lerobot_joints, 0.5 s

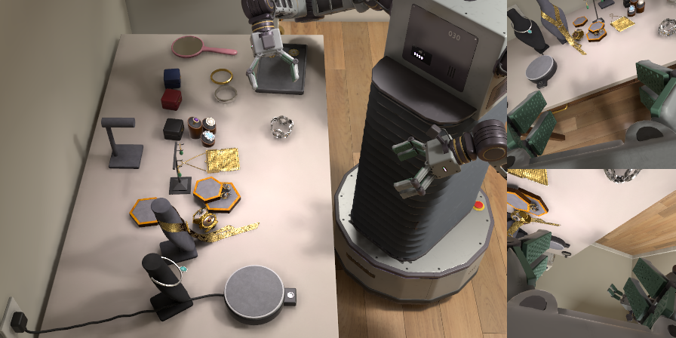R joints -7 52 26 131 -83 83 -28, 449 -283 207, 36 69 -63, -86 50 5, 105. L joints 5 34 6 144 -116 83 -10, 466 165 218, 56 -62 -55, -76 -65 -4, 112. Torso joints 248. Camera 1389 686 1432, -42 -49 -76, -73 68 -2
{"right_j1.pos": -7.2, "right_j2.pos": 51.7, "right_j3.pos": 25.9, "right_j4.pos": 131.3, "right_j5.pos": -82.6, "right_j6.pos": 82.7, "right_j7.pos": -27.8, "right_grip.pos": 94, "left_j1.pos": 5.3, "left_j2.pos": 33.6, "left_j3.pos": 5.8, "left_j4.pos": 143.8, "left_j5.pos": -115.8, "left_j6.pos": 82.9, "left_j7.pos": -9.7, "left_grip.pos": 100, "t1.pos": 247.9}

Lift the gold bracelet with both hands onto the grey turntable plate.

{"right_j1.pos": 11.6, "right_j2.pos": 63.0, "right_j3.pos": 0.5, "right_j4.pos": 123.0, "right_j5.pos": -85.9, "right_j6.pos": 73.8, "right_j7.pos": -29.9, "right_grip.pos": 91, "left_j1.pos": 5.0, "left_j2.pos": 33.6, "left_j3.pos": 5.9, "left_j4.pos": 143.9, "left_j5.pos": -115.8, "left_j6.pos": 82.8, "left_j7.pos": -9.9, "left_grip.pos": 100, "t1.pos": 249.2}
